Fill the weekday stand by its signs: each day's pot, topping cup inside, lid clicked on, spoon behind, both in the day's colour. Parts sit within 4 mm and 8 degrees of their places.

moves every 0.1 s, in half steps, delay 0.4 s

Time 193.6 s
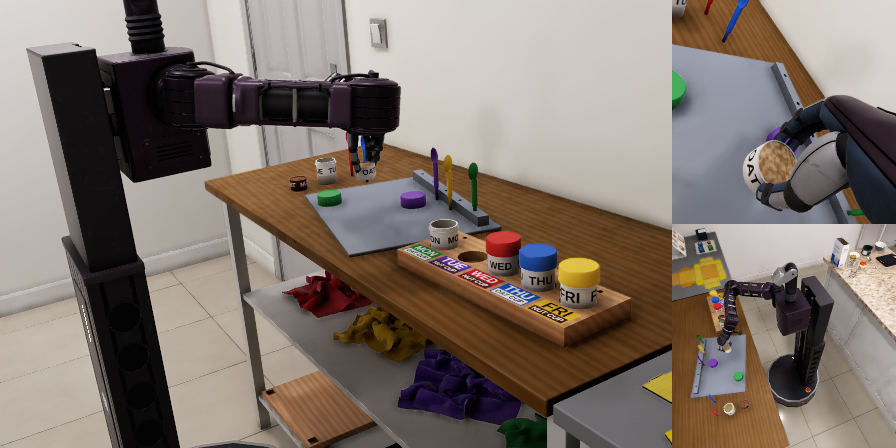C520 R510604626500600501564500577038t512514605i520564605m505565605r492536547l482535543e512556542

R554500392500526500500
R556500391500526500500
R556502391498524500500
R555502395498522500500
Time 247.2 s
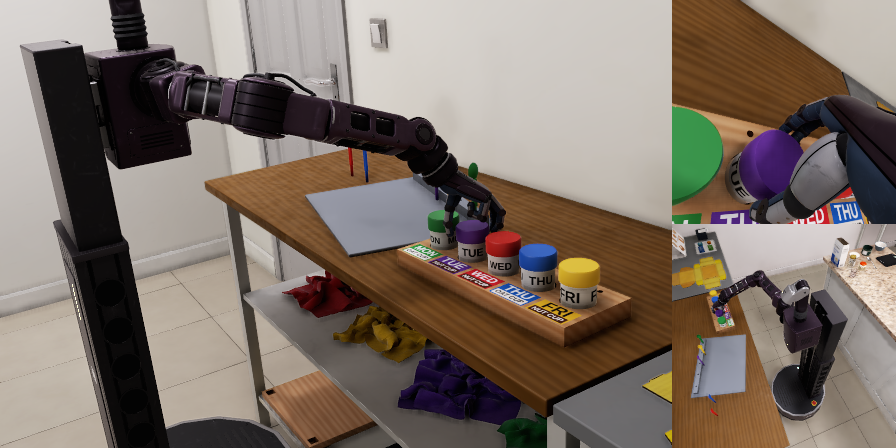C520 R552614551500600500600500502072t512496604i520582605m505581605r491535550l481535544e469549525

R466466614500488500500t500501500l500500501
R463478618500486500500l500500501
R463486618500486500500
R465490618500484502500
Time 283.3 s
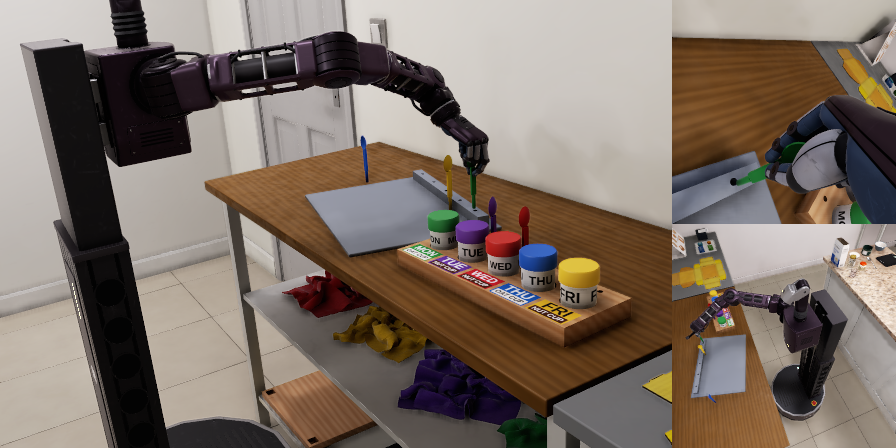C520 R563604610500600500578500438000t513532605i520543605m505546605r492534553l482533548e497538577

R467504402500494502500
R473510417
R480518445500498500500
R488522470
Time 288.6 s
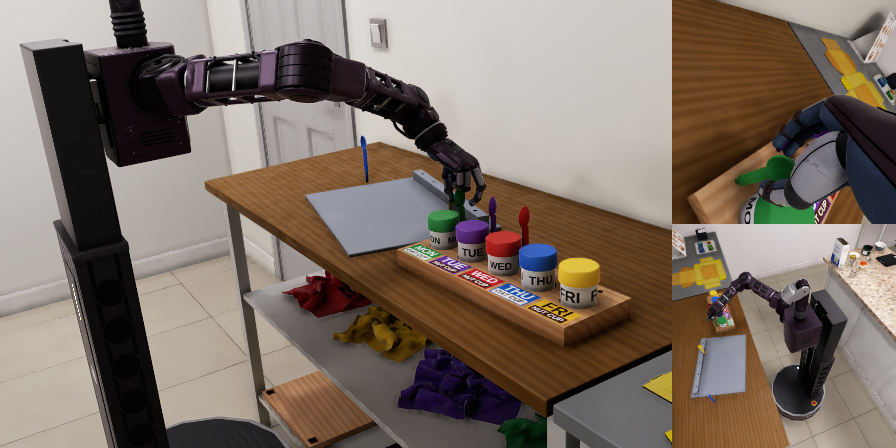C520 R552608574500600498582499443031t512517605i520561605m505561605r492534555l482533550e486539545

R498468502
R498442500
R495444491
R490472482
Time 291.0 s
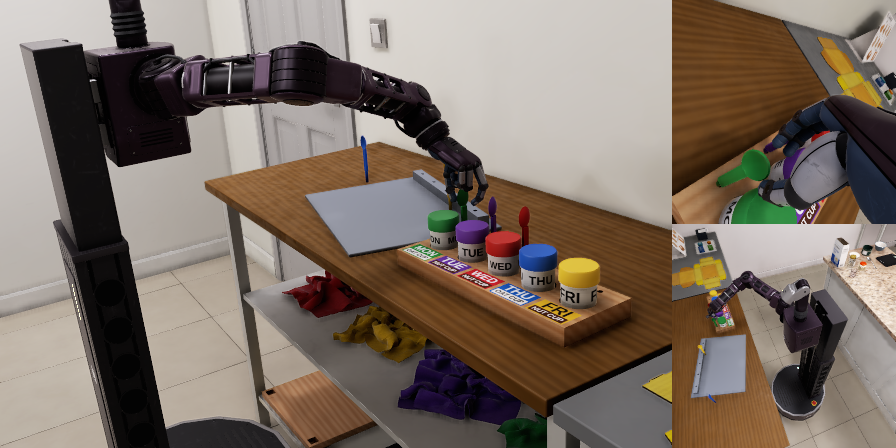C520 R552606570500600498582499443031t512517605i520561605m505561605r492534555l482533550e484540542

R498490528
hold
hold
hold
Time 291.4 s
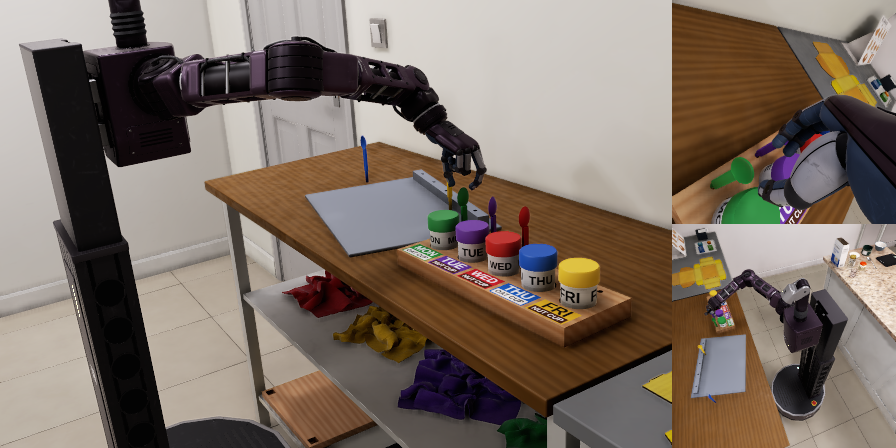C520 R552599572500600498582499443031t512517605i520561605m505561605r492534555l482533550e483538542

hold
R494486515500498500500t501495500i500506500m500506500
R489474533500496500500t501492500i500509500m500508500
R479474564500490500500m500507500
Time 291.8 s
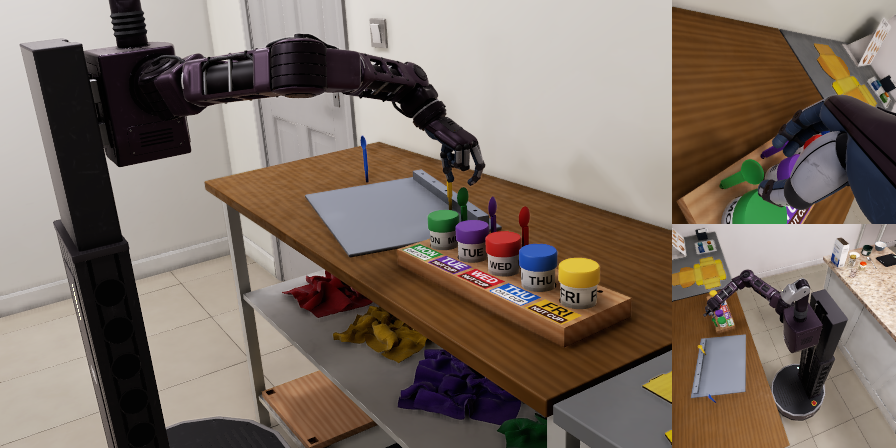C520 R552599574500600498582499443031t512517605i520561605m505561605r492534555l482533550e484537543

R471482589500484500500t500496500e516480531
R465490606500478500500e521482539
R464492612500472500500e522482546
R461496616502468500500e522486548
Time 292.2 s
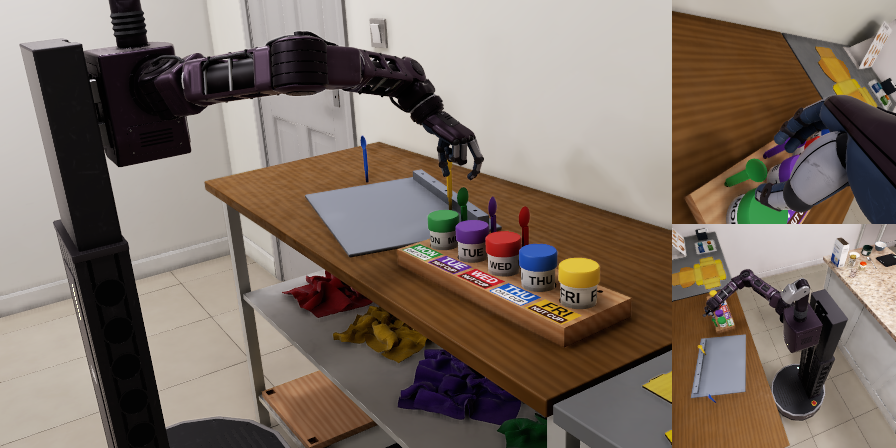C520 R549595582500600498584499446046t513510605i520569605m505569605r492534555l482533550e485536544

R462496614502466500500
R462498614502462500500
R462498614500460500500
R462498612500460500500
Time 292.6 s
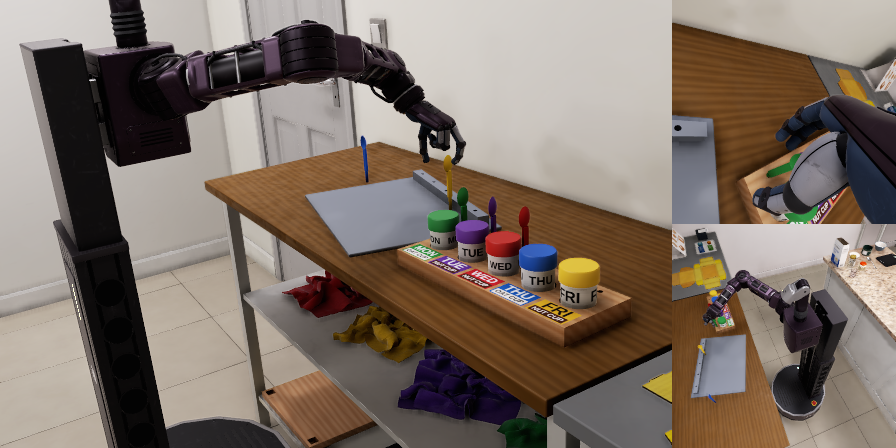C520 R543594601501600498592499461047t513509605i520569605m505569605r492534555l482533550e489532553

R462498612502460502500
R464498610502458502500e513492562
R464498610502458500500e511490566
R462498610502458500500
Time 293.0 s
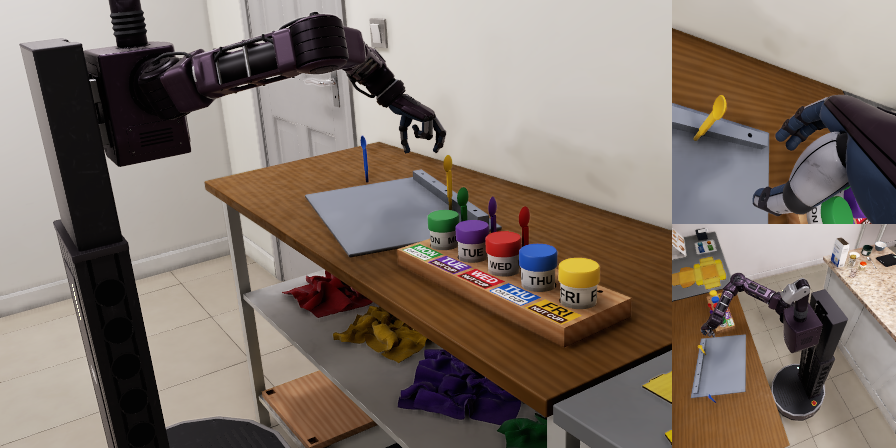C520 R536594623501600498599499486047t513509605i520569605m505569605r492534555l482533550e493531564

R462498610502458500500
R462498610502458500500
R464500610500460500500
R462500612500462500500
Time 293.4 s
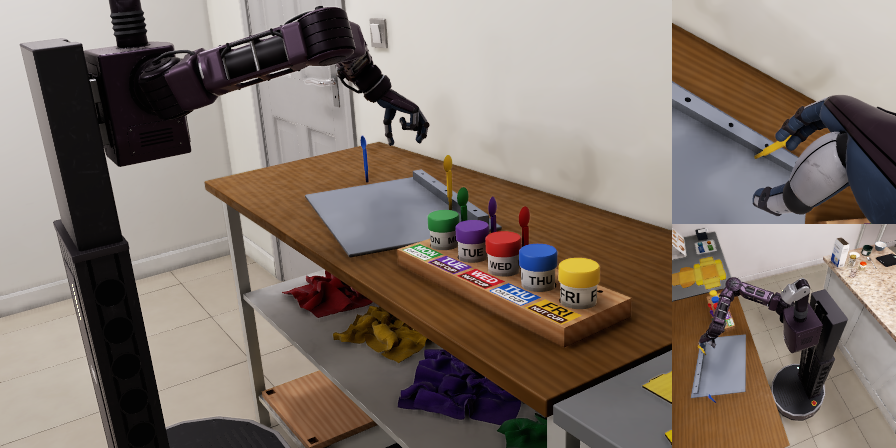C520 R529594645500600499599500514047t513509605i520569605m505569605r492534555l482533550e495529577

R461500616502462500500
R462500614502464500500
R462502612502466500500
R462504614502468500500
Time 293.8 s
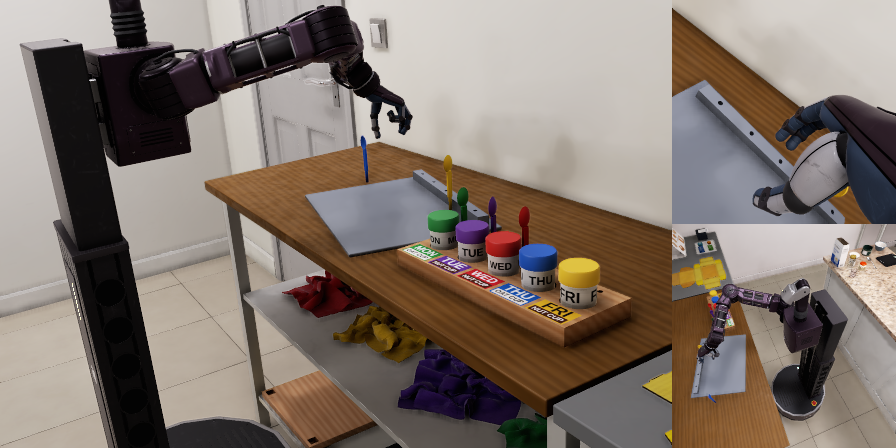C520 R522594667500600499591500541047t513509605i520569605m505569605r492534555l482533550e496530592

R462506612502472500500
R465508602500478498500
R469512589500484498500
R477518561
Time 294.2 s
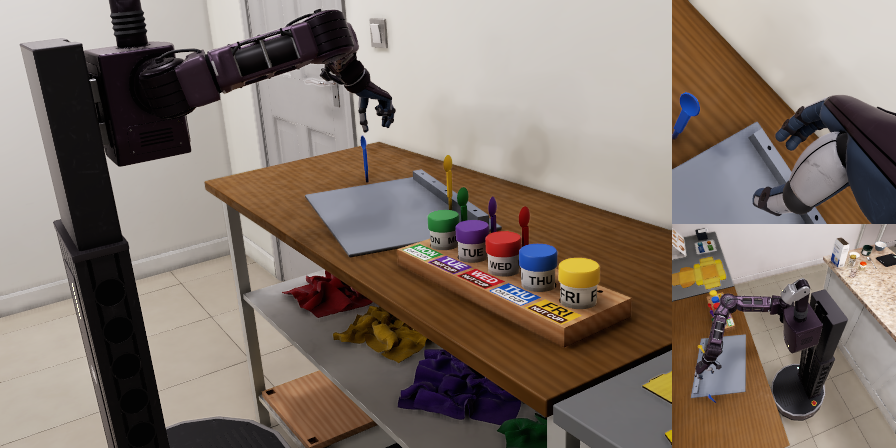C520 R515594689500600500579501562047t513509605i520569605m505569605r492534555l482533550e493533609

R487522535502496500500
R494516513
hold
hold
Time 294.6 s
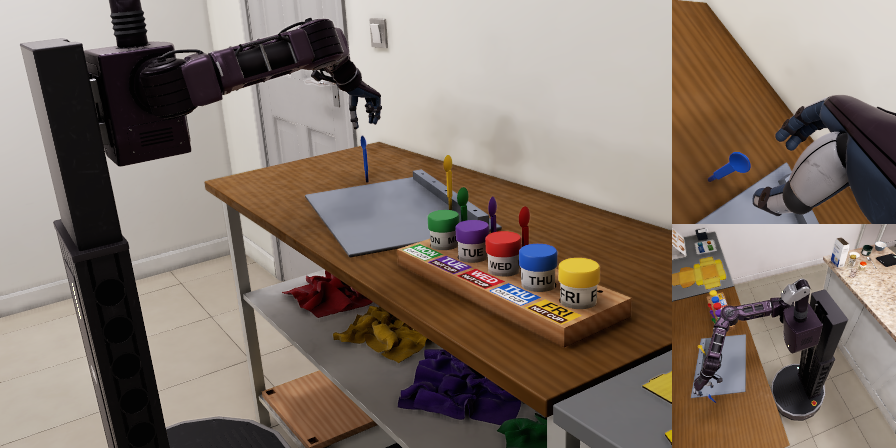C520 R509597707500600499571501571047t513509605i520569605m505569605r492534555l482533550e487538624

hold
hold
hold
hold
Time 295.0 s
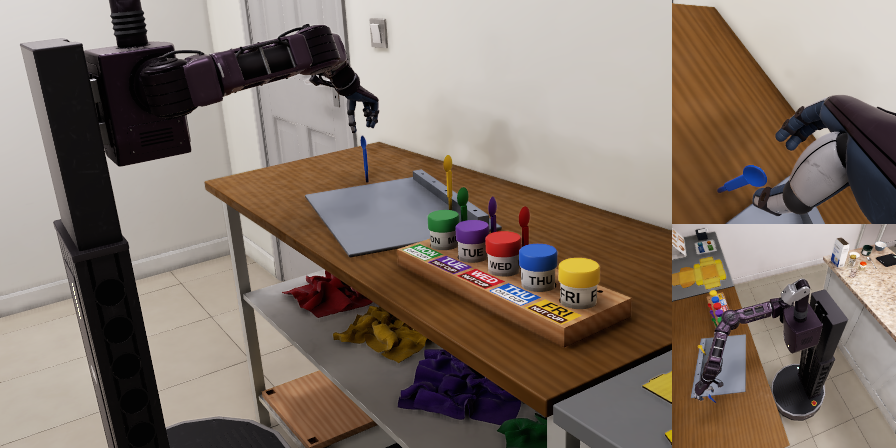C520 R508599708500600500570500571047t513509605i520569605m505569605r492534555l482533550e486540625

R500500498
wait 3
R496512501t500506500i500495500m500495500
R496526501
R496546501i500495500m500495500
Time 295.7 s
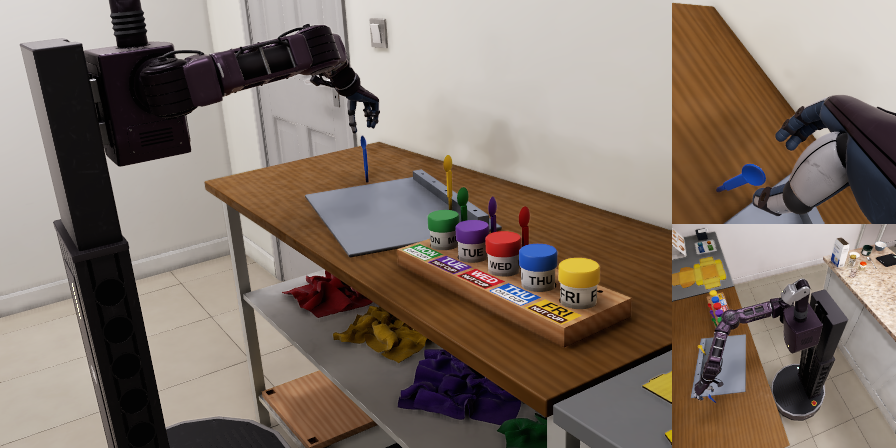C520 R509599708500600500570500571047t513509605i520569605m505569605r492534555l482533550e487540625

R496556499t500504500i500495500m500495500
R496558499t500504500i500495500m500495500
R498550500t500504500i500495500m500495500
R498536500t500505500i500495500m500495500
R496522499t500505500i500495500m500495500
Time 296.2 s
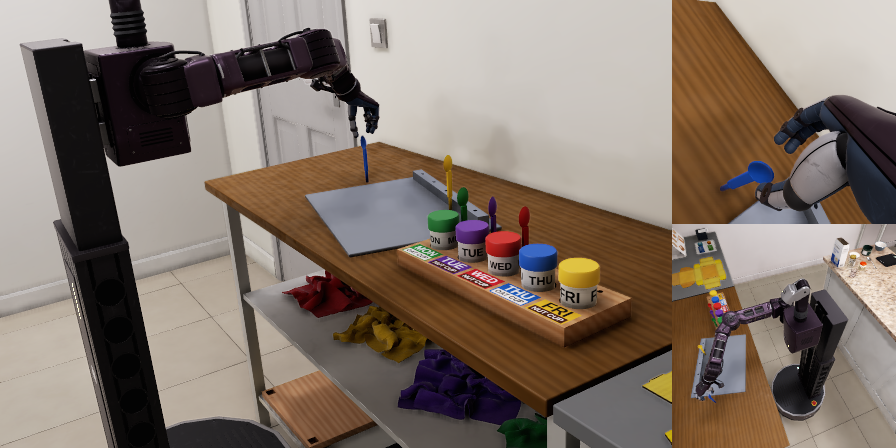C520 R508606708500600500570500571037t513515605i520564605m505564605r492534555l482533550e486545626

R498510500t500505500i500495500m500495500
Rt500505500i500495500m500495500
Rt500505500i500494500m500495500
Rt500505500i500494500m500495500
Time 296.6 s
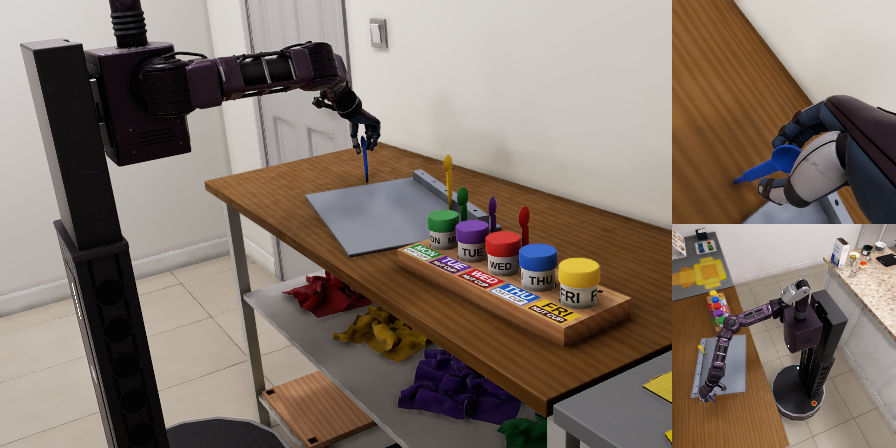C520 R508615708500600500570500571025t513520605i520558605m505557605r492534555l482533550e486549627

Rt500506500i500494500m500495500
Rt500506500i500494500m500495500
Rt499506500i500494500m500495500
Ri500495500m500495500
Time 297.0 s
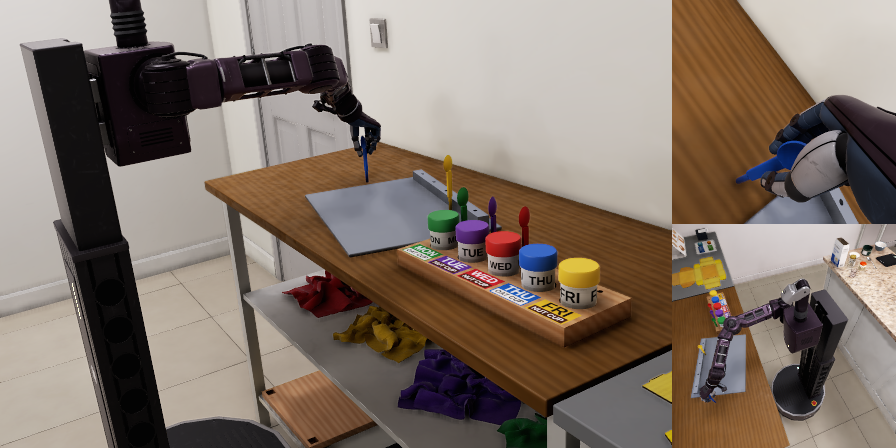C520 R509616708500600500570500571013t513526605i520551606m505551605r492534555l482533550e486550627

Rt500505498i499497498m500498499
Rt501505498r500500499l500500499
Ri499500499r500500498l500500498
Ri500501499
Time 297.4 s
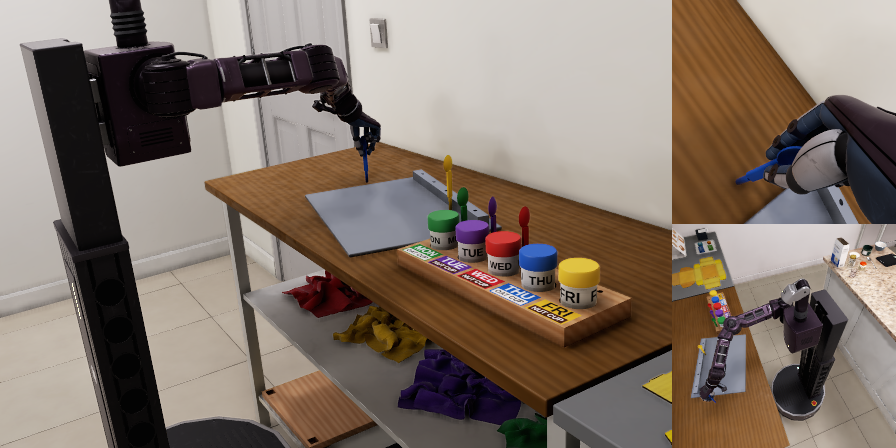C520 R509616708500600500570500571003t512530605i521545606m505546606r492534555l482533550e486550627

hold
hold
R498482502
R498464502r499501499
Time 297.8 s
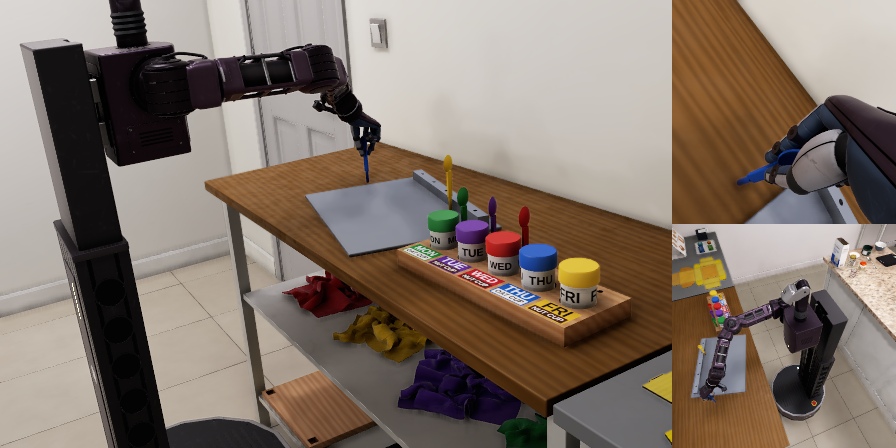C520 R509616708500600500570500571002t512530605i519543606m505545605r492534554l482533548e486550627

R496448499
R496448499e503464496
R496466499e500474498
R498484500e500488502
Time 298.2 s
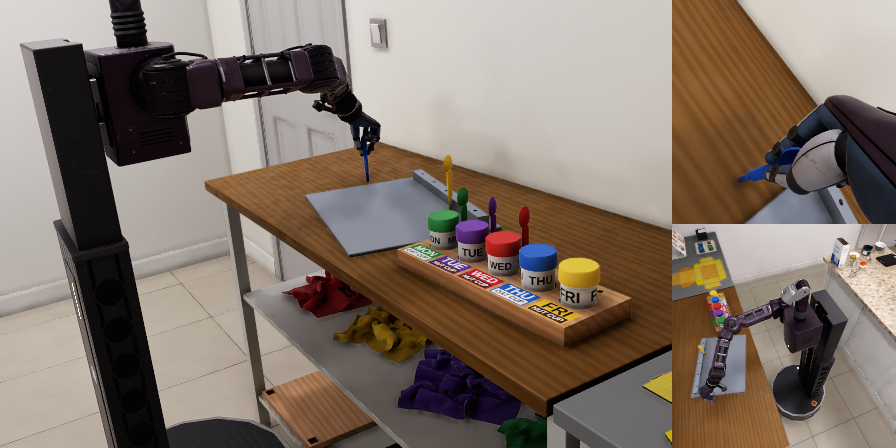C520 R509614708500600500570500571001t512531605i519542606m505545605r492534553l482533548e486548627

hold
hold
hold
B500497500
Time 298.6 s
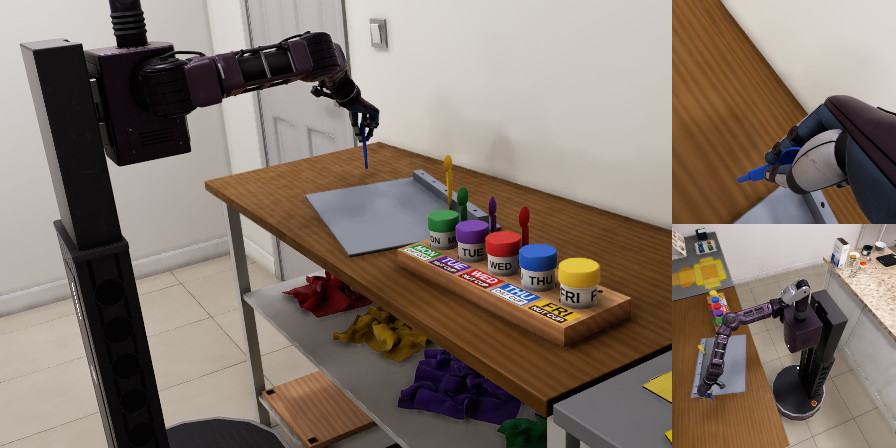C520 R508606708500600500570500571000t512531605i519542606m505545605r491534552l482533548e486543626

B500487500
B500474500
B500461500
B500451500
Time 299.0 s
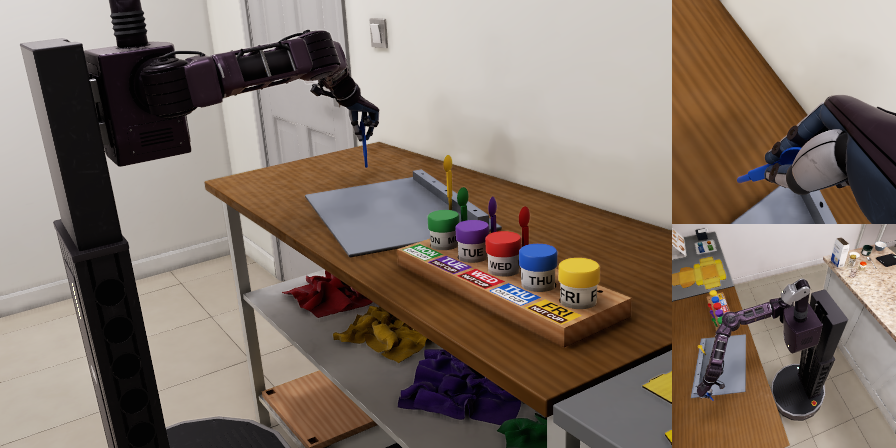C520 R508606708500600500570500571000t512531605i519542606m505545605r491534552l482533548e486543626

B500443500
B500441500
B500441500
B500446500
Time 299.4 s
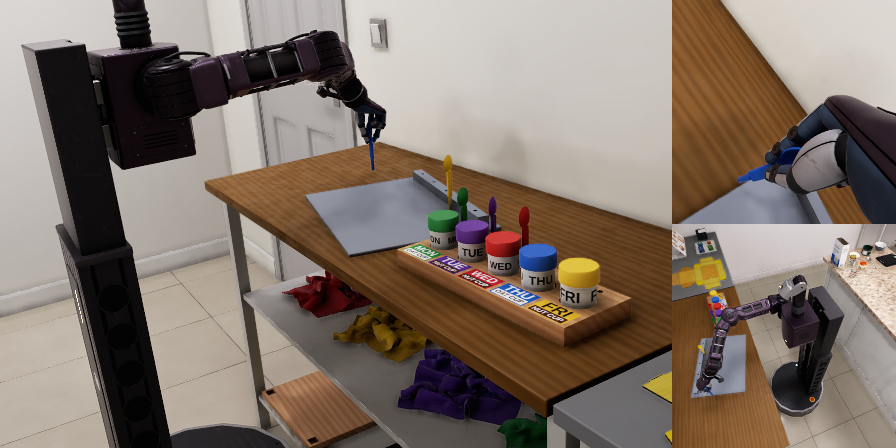C520 R515606695500600500570500571000t512531605i519542606m505545605r491534552l482533548e494543613

B500453500
B500464500
B500476500
hold
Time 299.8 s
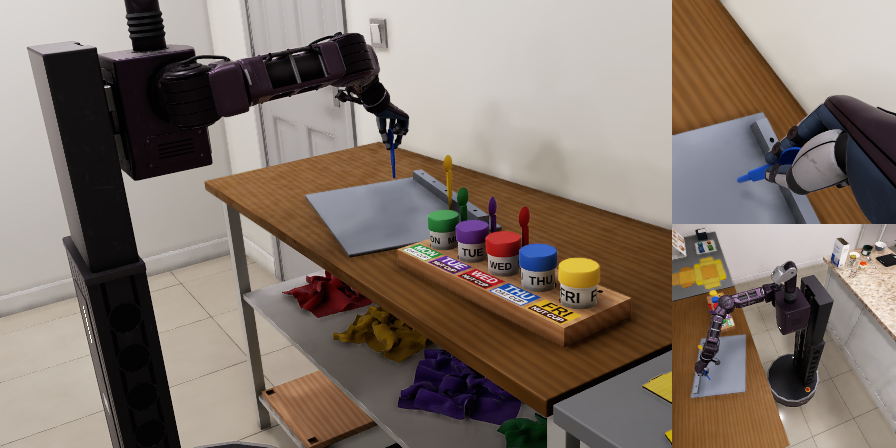C520 R528606673500600500570500571000t512531605i519542606m505545605r491534552l482533548e505543591

hold
hold
hold
R503498494
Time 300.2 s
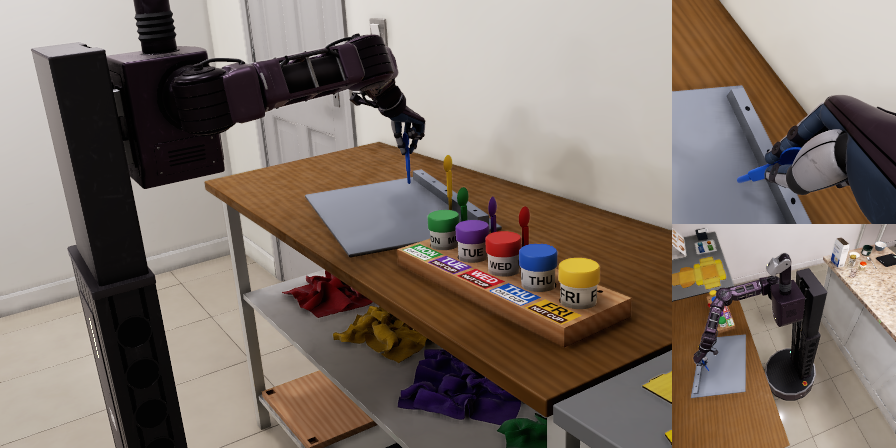C520 R533606663499600500570500571000t512531605i519542606m505545605r491534552l482533548e510543582

hold
hold
hold
R505488497
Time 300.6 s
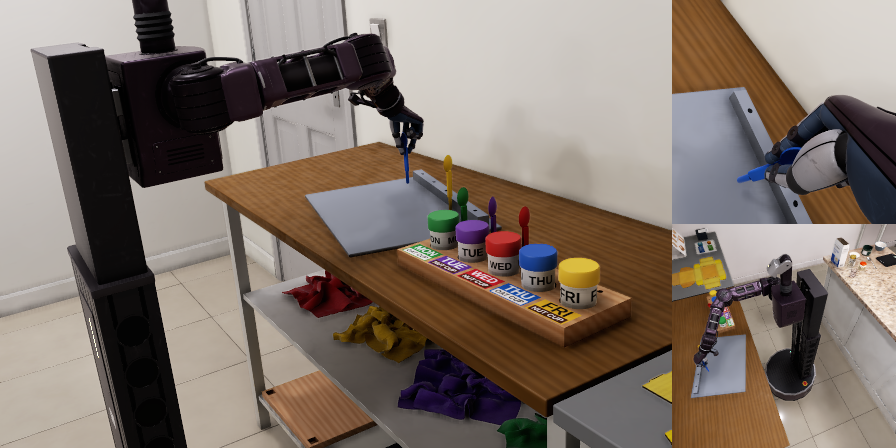C520 R532606664500600500570500571000t512531605i519542606m505545605r491534552l482533548e510543582

R518476488500502500500
R544476472500506500500
R567484457500510500500
R585490443500514500500
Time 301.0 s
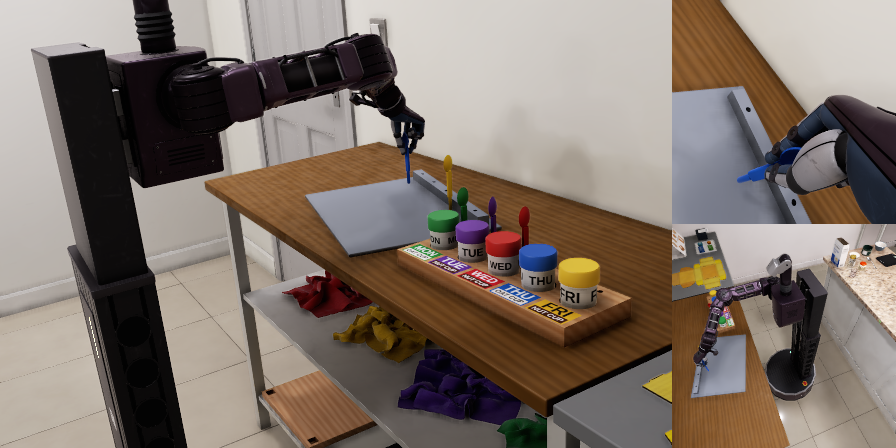C520 R533605664500600500570500571000t512531605i519542606m505545605r491534552l482533548e511543582

R592494434500518500500
R595494427500522500500
R592496422500524500500
R588496420500528498500
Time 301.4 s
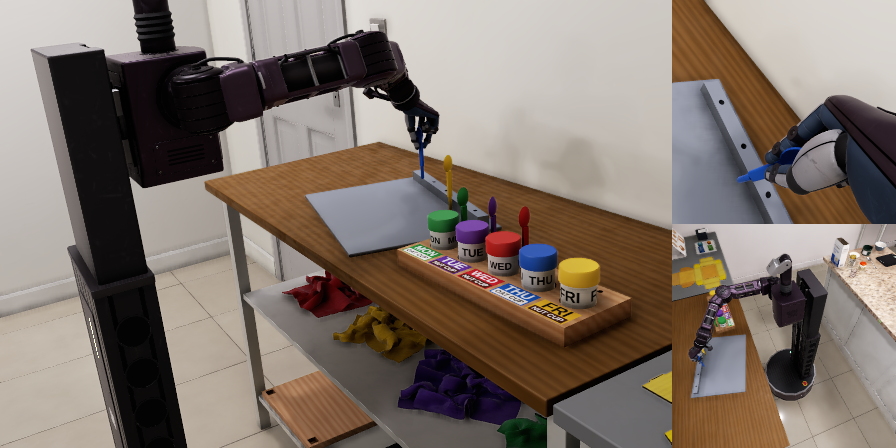C520 R545602657499600500575500567000t512531605i519542606m505545605r491534552l482533548e514542576

R585498415498530498500
R579496412498534500500
R574498407500536500500
R568498403500538500500
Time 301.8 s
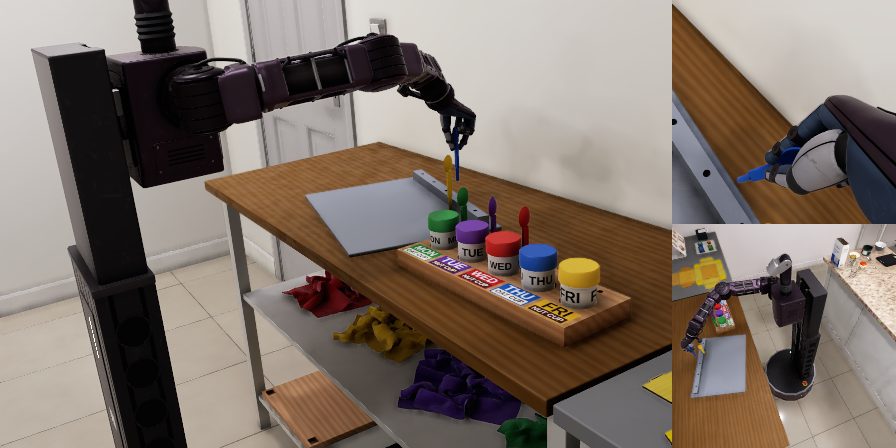C520 R564601642499600501584500554000t512531605i519542606m505545605r491534552l482533548e517543568

R563498398498538500500
R555498395498540500500
R547498394500540498500
R540498391500540498500
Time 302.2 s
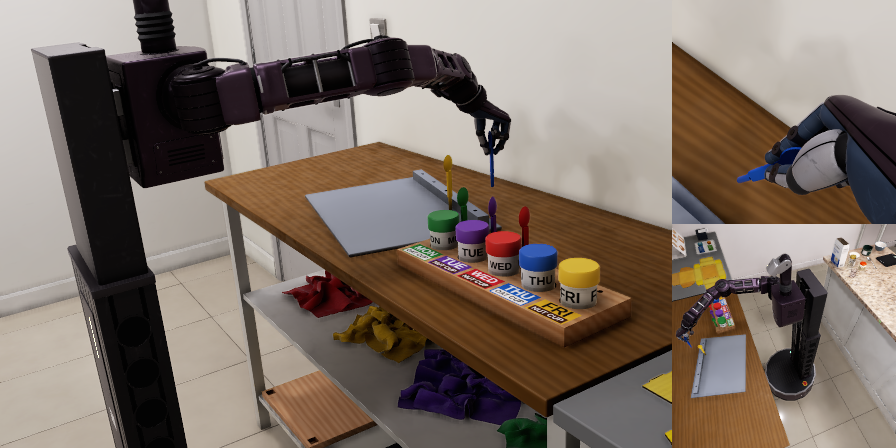C520 R580601624499600501595501532000t512531605i519542606m505545605r491534552l482533548e520543561

R532498385500540500500
R525498384500540500500
R517498381500540500500
R509498382498538500500
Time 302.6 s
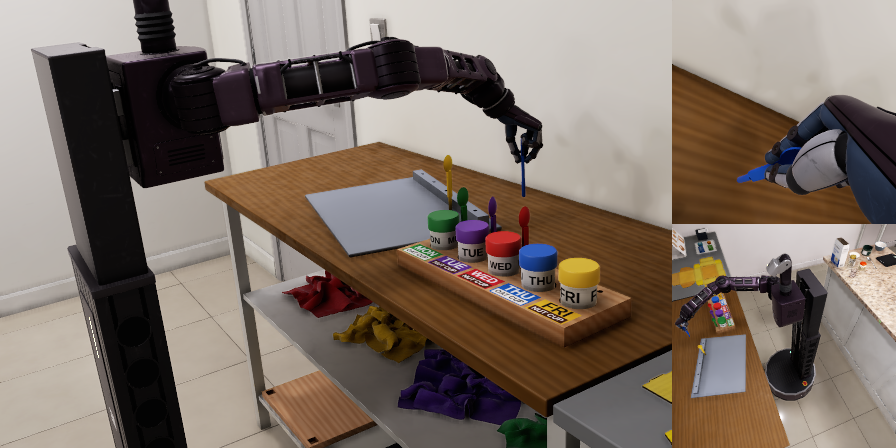C520 R590601602500600501600500505000t512531605i519542606m505545605r491534552l482533548e521543551

R503498381498536500500e495486435
R495500380498534500500
R489500381500530500500
R481502378500528500500
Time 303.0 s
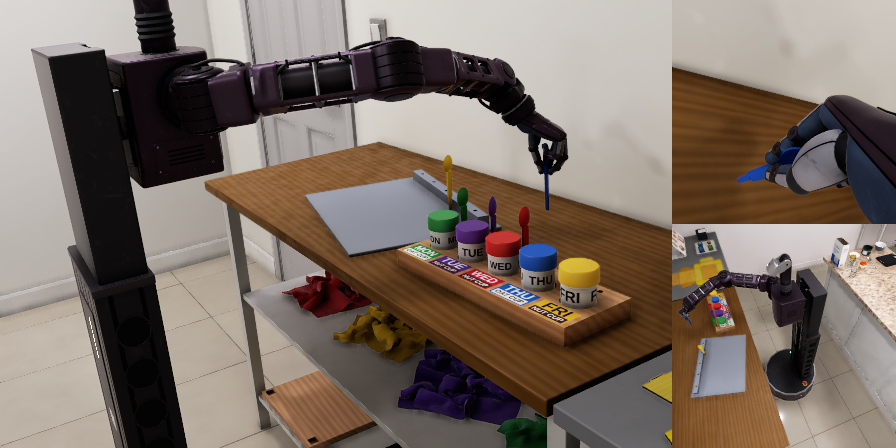C520 R595601579500600501598501478000t512531605i519542606m505545605r491534552l482533548e522542539

R477500380500526500500
R470502383500524502500
R467504388500520502500
R468506398500514500500
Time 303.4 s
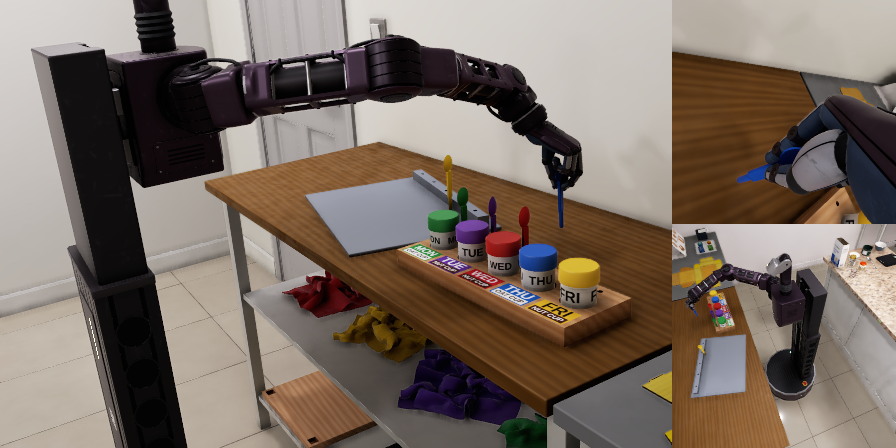C520 R593601552500600501590500456000t512531605i519542606m505545605r491534552l482533548e519539524

R468510411498510500500
R476514440498506500500
R485520466
R492516487
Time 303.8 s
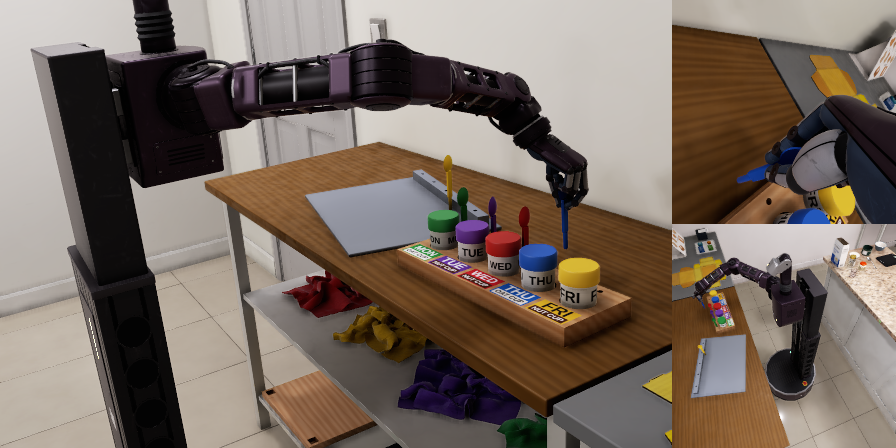C520 R588603530500600501584501445000t512531605i519542606m505545605r491534552l482533548e514540507

R496508497
hold
hold
hold
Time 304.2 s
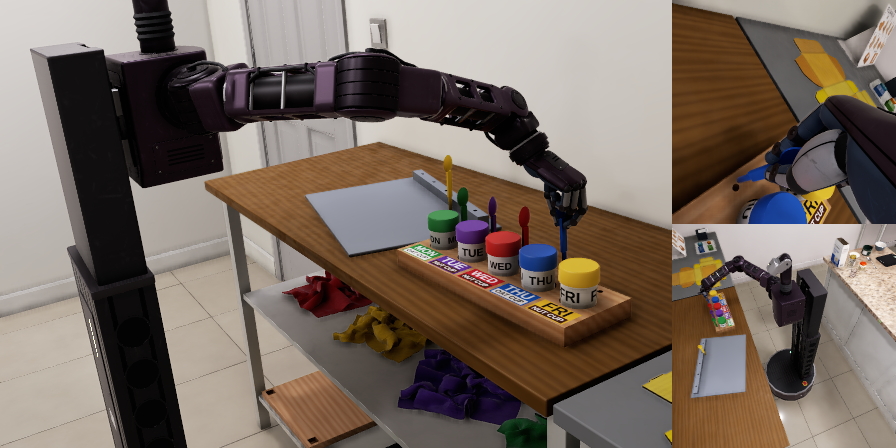C520 R585606523500600501582500443000t512531605i519542606m505545605r491534552l482533548e510541501

hold
hold
hold
R497498504
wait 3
R498498500501500504500
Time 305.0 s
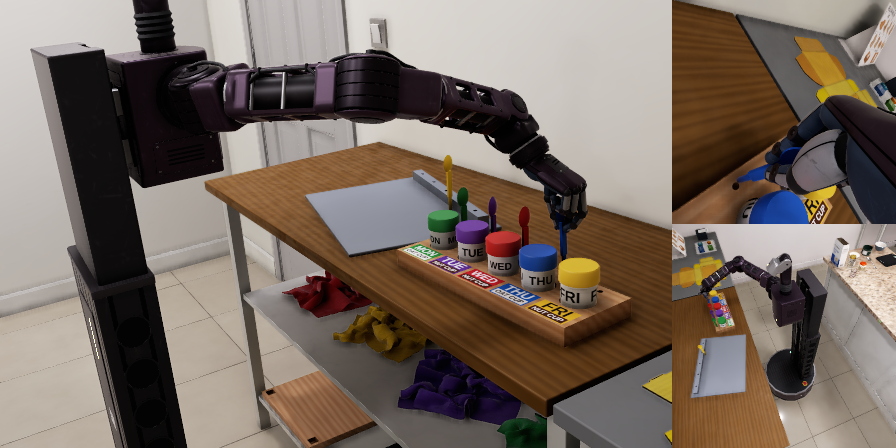C520 R585606523500600501582500443000t512531605i519542606m505545605r491534552l482533548e510541501

R496500499501500510500
hold
hold
R498498502498500502500
hold
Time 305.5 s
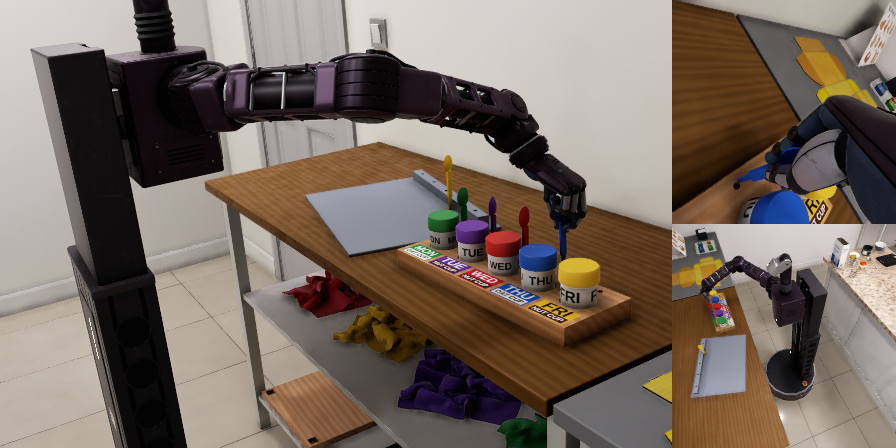C520 R585606523498600501582502443000t512531605i519542606m505545605r491534552l482533548e511541502

R498498502500500500500
hold
hold
hold
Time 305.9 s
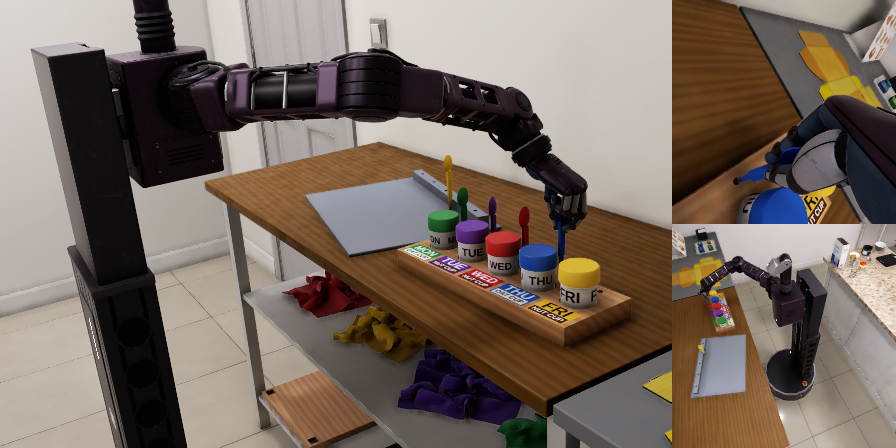C520 R585606523494600500582505443000t512531605i519542606m505545605r491534552l482533548e511541503

R498500502
R498502502
R498506502
R498508502
R498510502
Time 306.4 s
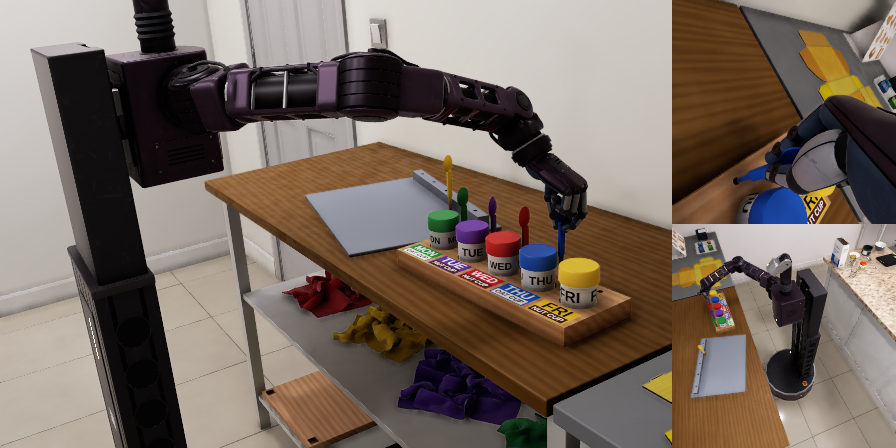C520 R585606523495600500582505443000t512531605i519542606m505545605r491534552l482533548e511541503

R498510500
R498510500
R498510502
R498510502
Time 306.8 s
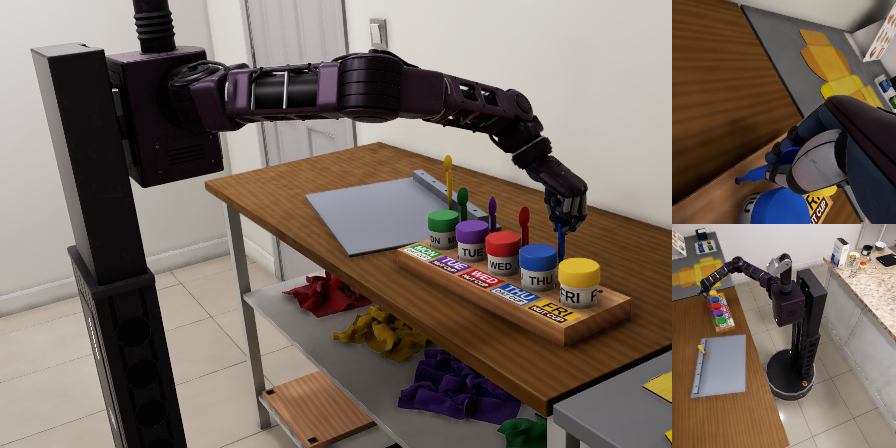C520 R585608524495600501582505443000t512531605i519542606m505545605r491534552l482533548e511542503

R498510502
R498510502
R498510502
R498512500
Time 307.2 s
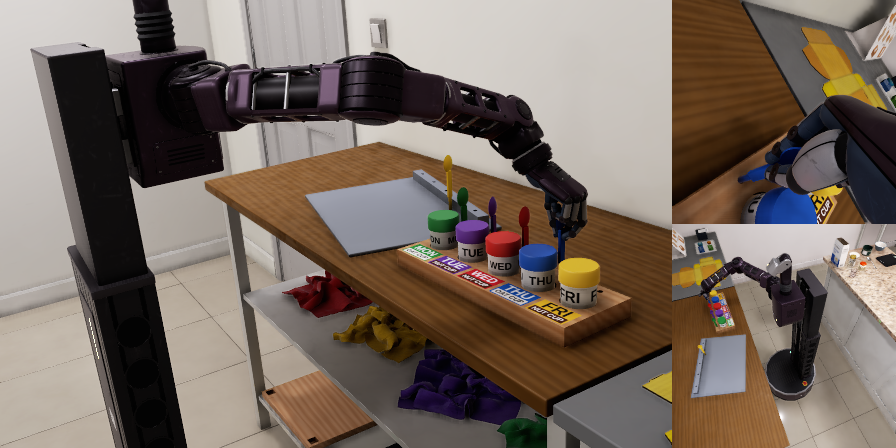C520 R585610524495600501582505443000t512531605i519542606m505545605r491534552l482533548e512543504

R498510500
R498506502
hold
hold
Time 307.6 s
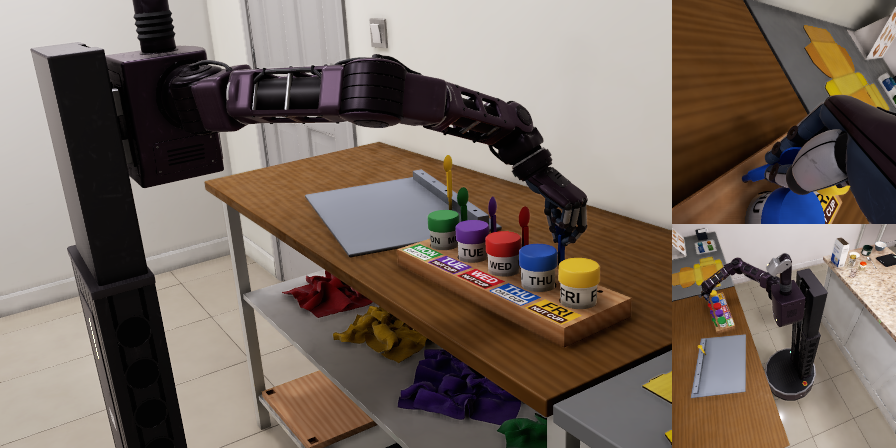C520 R585613524495600500582505443000t512531605i519542606m505545605r491534552l482533548e512544504

hold
Rt501503499
Rt500501500i500501500m500499500
Rt500498500i500502501m500502500
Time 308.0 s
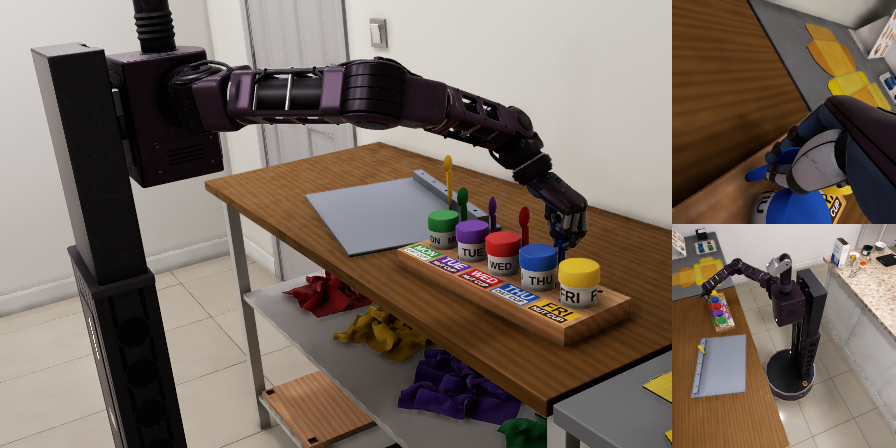C520 R585614524495600500582505443000t512531605i519542606m505545605r491534552l482533548e512544504

Rt500496500i500505501m500505500
Rt500491500i500513501m500510500r500500501
Rt500488500i500519501m500514500l500500501
Ri500514499m500510500r500500502
Ri501509499l500500501
Rt500499500i501503499l500500501
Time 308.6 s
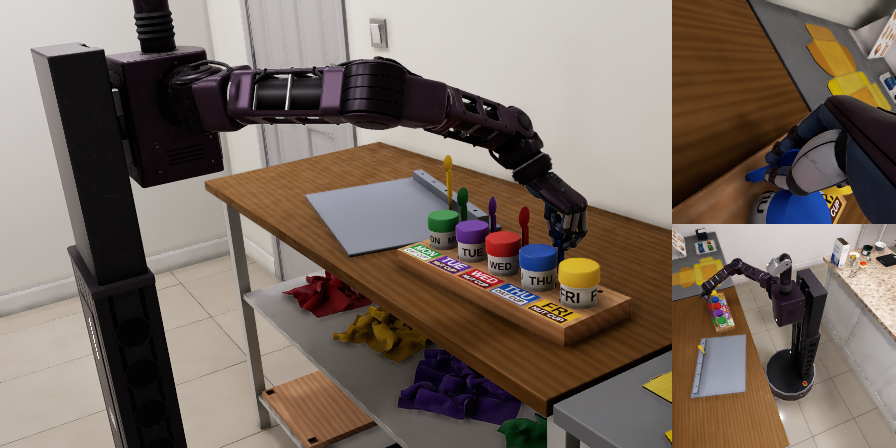C520 R585614524495600500582505443006t512528605i519544606m505549605r491534552l482533548e512544504

Rr500500501
hold
Rl501500501
hold
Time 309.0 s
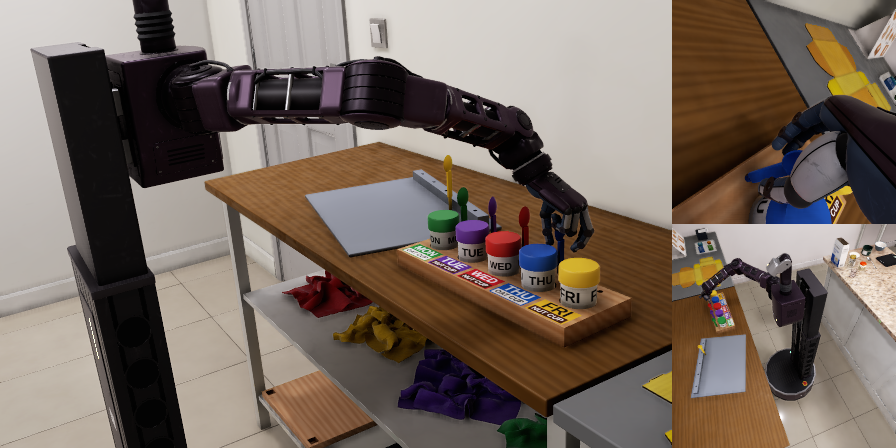C520 R585614524495600500582505443030t512518605i520560606m505560605r491534554l482533549e512544504

hold
R496494499
R496484499
R496474499
R493464495
R493466493
hold
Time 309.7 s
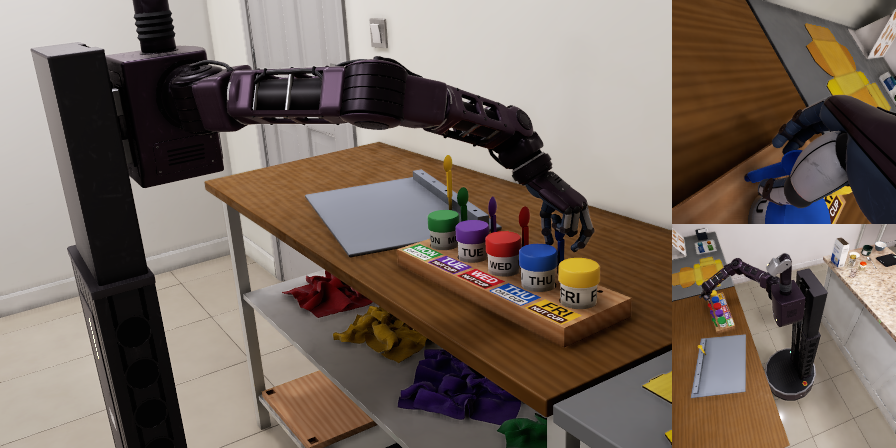C520 R585613523495600500582505443030t512518605i520561605m505560605r491534555l482533550e512544504

R496492499
R498498502
hold
R494498499
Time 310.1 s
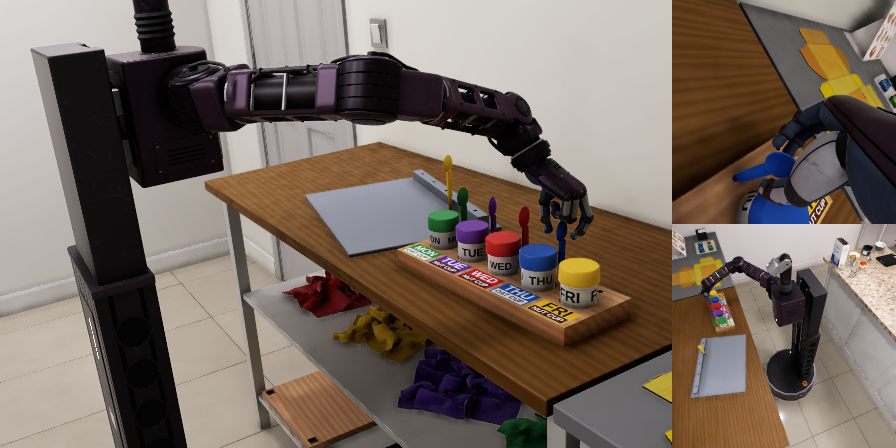C520 R584608522495600501582505443030t512518605i520561605m505560605r491534555l482533550e511542502

R475496488
R456494480
R458496486
R477496503
R494498515
